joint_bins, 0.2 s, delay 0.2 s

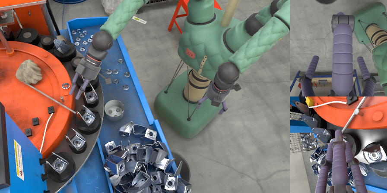R joints -5 59 0 50 -25 25 33, 892 -127 1029, 74 12 -66, -17 -92 -35, 27. L joints 6 14 12 105 -26 50 11, 480 276 964, 0 0 -100, 0 -100 0, 102. Torso joints 185. Camera 1125 430 1940, -40 -33 -85, -71 70 6

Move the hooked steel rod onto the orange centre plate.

129 139 125 117 133 130 123 68 128 128 128 128 128 128 128 255 128
